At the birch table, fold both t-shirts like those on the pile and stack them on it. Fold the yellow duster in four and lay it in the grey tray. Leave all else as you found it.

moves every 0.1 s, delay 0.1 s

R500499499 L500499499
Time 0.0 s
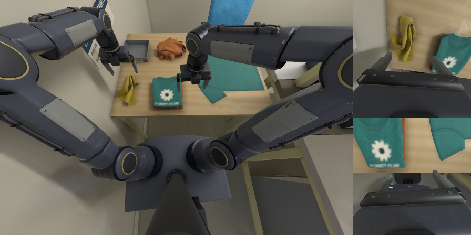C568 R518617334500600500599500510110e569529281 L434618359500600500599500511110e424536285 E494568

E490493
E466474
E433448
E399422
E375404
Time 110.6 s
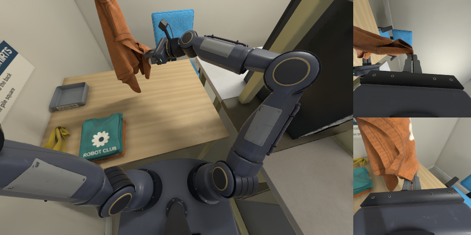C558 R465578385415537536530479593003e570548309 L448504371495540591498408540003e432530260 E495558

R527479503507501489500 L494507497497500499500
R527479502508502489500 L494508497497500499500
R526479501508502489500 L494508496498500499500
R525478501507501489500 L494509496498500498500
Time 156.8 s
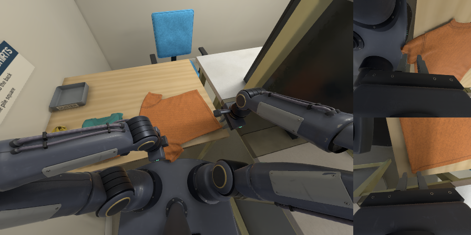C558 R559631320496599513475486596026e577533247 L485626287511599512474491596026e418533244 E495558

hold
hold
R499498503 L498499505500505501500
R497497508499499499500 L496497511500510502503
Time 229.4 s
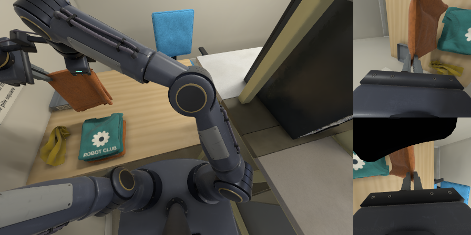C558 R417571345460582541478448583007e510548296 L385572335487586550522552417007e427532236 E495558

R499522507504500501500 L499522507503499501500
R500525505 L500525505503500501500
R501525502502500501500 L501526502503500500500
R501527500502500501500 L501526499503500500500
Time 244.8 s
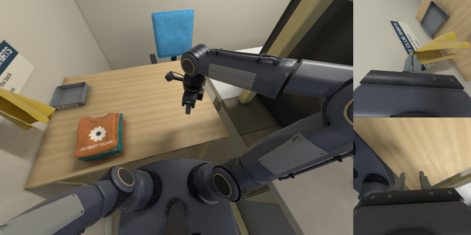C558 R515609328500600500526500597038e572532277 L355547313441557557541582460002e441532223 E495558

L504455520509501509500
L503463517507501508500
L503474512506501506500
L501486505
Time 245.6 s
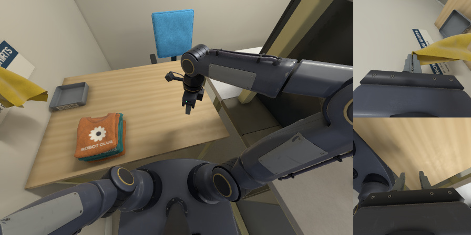C558 R515609328500600500526500597038e572532277 L356528321435541565529591471002e439531225 E495558

hold
hold
hold
hold
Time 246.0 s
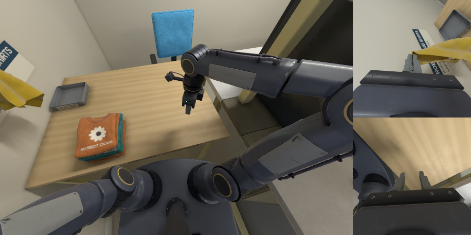C558 R515609328500600500526500597038e572532277 L356529321435541565529591471002e439531225 E495558

hold
hold
hold
hold
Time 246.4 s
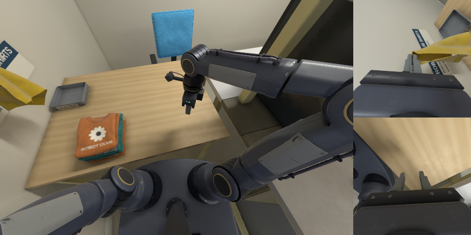C558 R515609328500600500526500597038e572532277 L356529321435541564529591471002e439531225 E495558

hold
hold
hold
hold
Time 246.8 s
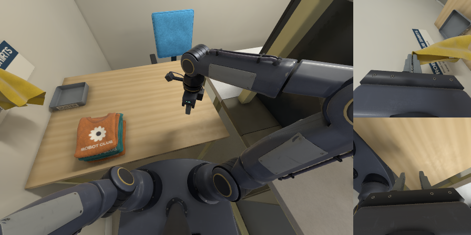C558 R515609328500600500526500597038e572532277 L356529321435541564529591471002e439531225 E495558

hold
hold
hold
hold
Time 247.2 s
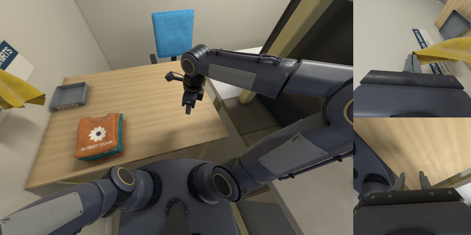C558 R515609328500600500526500597038e572532277 L356529321435541564529591471002e439531225 E495558

hold
hold
hold
hold
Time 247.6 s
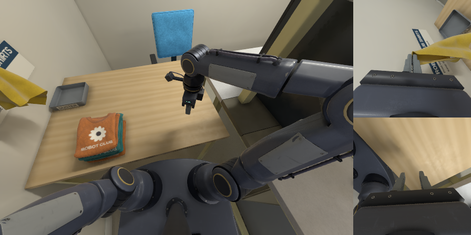C558 R515609328500600500526500597038e572532277 L356529321435541564529591471002e439531225 E495558

hold
hold
hold
hold
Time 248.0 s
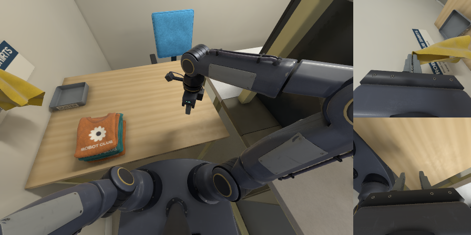C558 R515609328500600500526500597038e572532277 L356529321435541564529591471002e439531225 E495558

hold
hold
hold
hold
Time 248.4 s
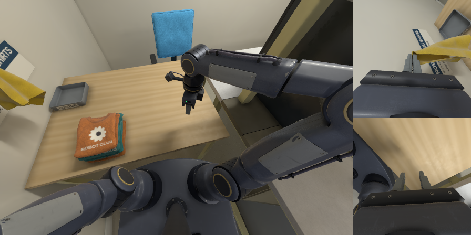C558 R515609328500600500526500597038e572532277 L356529321435541564529591471002e439531225 E495558

hold
hold
hold
hold
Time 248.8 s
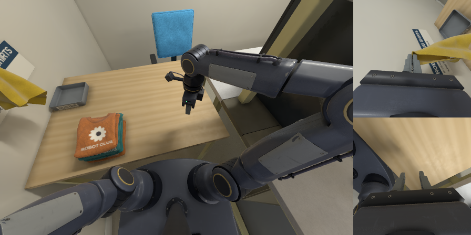C558 R515609328500600500526500597038e572532277 L356529321435541564529591471002e439531225 E495558

hold
hold
hold
hold
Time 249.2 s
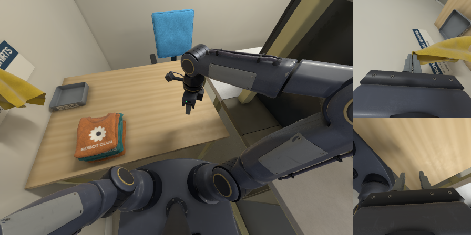C558 R515609328500600500526500597038e572532277 L356529321435541564529591471002e439531225 E495558

R501499500 L502499500
R504500505500499500500 L511499503499502499500
R507500510500497500500 L521499508499504498500
R511501516500495500500 L534499512498507497500
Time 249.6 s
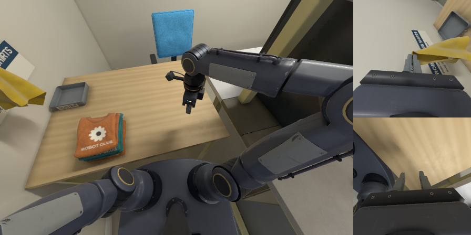C558 R516609329500600500525500597038e572532277 L359529323437542565529591470002e439531225 E495558

R514501520500495500500 L542500515497509495500
R515501522500494500500 L546499515496509495500
R514501522500494501500 L547500514496509495500
R513501522501494501500 L548500513497510494500e500500500
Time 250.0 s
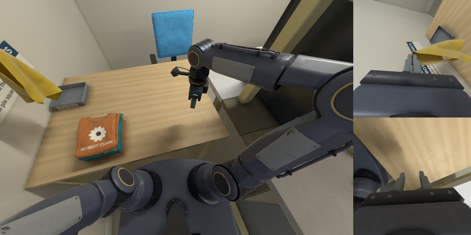C558 R521609337500600499517501599038e571533280 L376529329448549570531587462002e439532224 E495558

R512501521501494500500 L548500512497510494500
R511501521500494499500 L548500511496509494500
R510502520500494500500 L548501511496508494500
R510502520501495500500 L548501508496507494500
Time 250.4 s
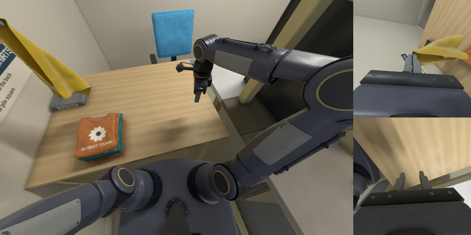C558 R526610348500600499507501600038e571535286 L398529335463557573533582453002e438532225 E495558

R510501520501495500500 L549501505496507494500
R508501520500495500500 L548501502496506493500
R508502520500495500500 L548502500496506493500
R508502519500495500500 L549502498496506493500e498499505
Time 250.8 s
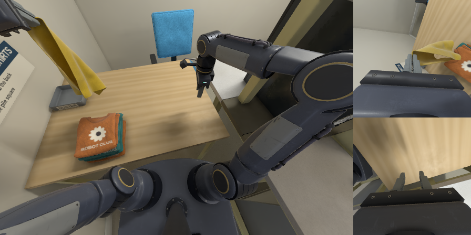C558 R529611355500600499501501600038e570536290 L416530337473563573536576446002e436532226 E495558

R508502518501495500500 L548503497496506494500e498499505
R507502518501495500500 L549503496496506493500e496499507
R506502518501495500500 L550504496496506493500e494499509
R505503517500496500500 L549505495495504492500e493498512
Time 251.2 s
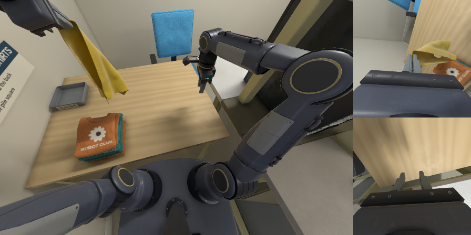C558 R532612364500600500492500600038e570540297 L438531336487570570538569438002e434531229 E495558

R505503517500496500500 L548506495494503491500e492498515
R505503516500495500500 L548508494494501490500
R505503515500495500500 L547510492494500490500
R504503515501496500500 L546512490495500490500
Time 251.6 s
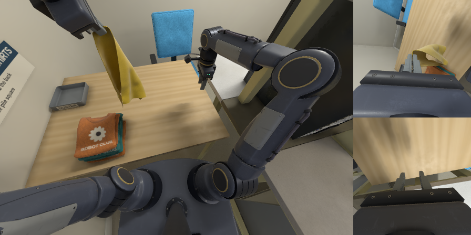C558 R534613370500600499487501599038e569542301 L456535334496576565544560433002e432531233 E495558

R503504515501496500500 L547513489494500490500e507498507
R503504514500496500500 L546514489494500490500
R502504513500495500500 L546515488494500490500
R501504513501496500500 L545516488494500490500
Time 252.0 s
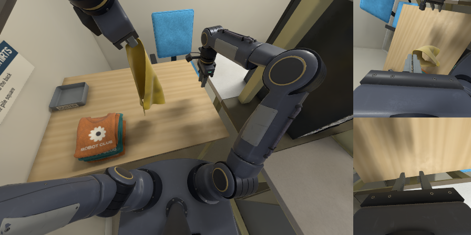C558 R536615377500600499480501598038e568546307 L477541330508581558553546429002e436529236 E495558

R500504513501496500500 L544517487493499490500
R500505512 L542518488493497491500
R499505512500498500500 L543521487492496491500
R499505511 L541522486492496491500
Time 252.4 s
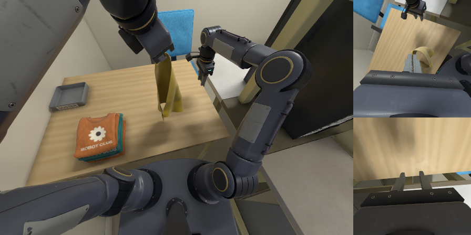C558 R536618383500600500476500597038e566549312 L495549325516585550561531427002e446529235 E495558

R499505511500498500500 L538522486493496491500
R498504508 L530518489494497493500
R498503506 L521513491496498495500
L510506495498499497500
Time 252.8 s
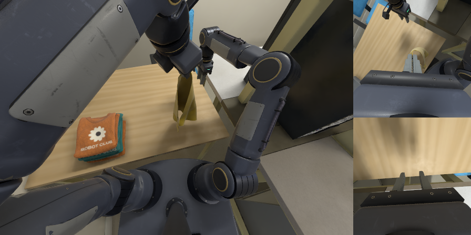C558 R535620387500600499474500597038e565552315 L508557321523587544566519428002e453529233 E495558

hold
hold
hold
hold
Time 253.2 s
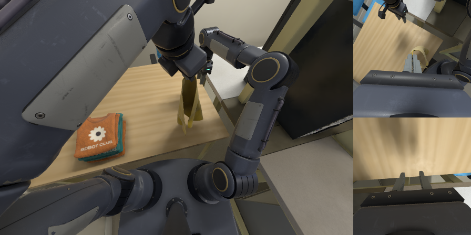C558 R535620387500600500474500597038e565552315 L509557321524587543567518428002e453529233 E495558

hold
R498499499 L498499498
hold
hold
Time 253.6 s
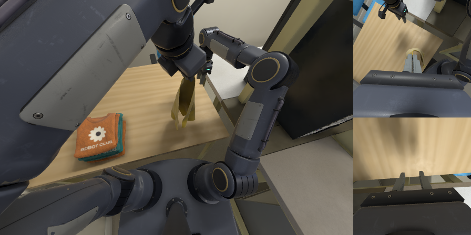C558 R535620387500600500474500597038e565552315 L509557321524587543567518428002e452529233 E495558

hold
hold
hold
hold
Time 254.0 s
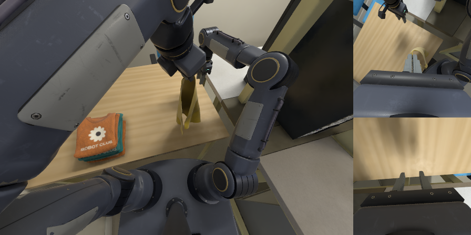C558 R535620387500600500474500597038e564552315 L508557321524587543567518428002e452529233 E495558

hold
hold
hold
hold
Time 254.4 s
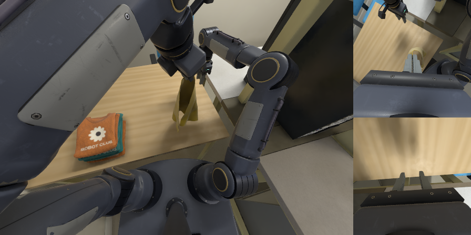C558 R535620387500600500474500597038e564552315 L509557321524587543567518428002e452529233 E495558

hold
hold
hold
hold
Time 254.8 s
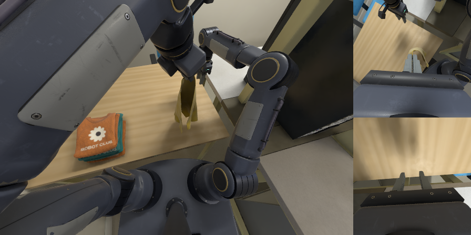C558 R535620387500600500474500597038e564552315 L509557321524587543567518428002e452529233 E495558

hold
hold
hold
hold
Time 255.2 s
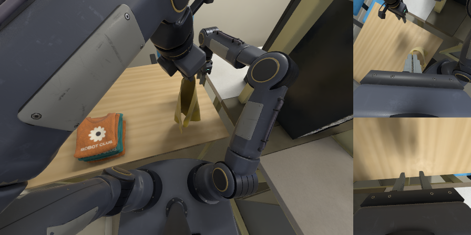C558 R535620387500600500474500597038e564552315 L509557321524587543567518428002e452529233 E495558

hold
hold
hold
hold
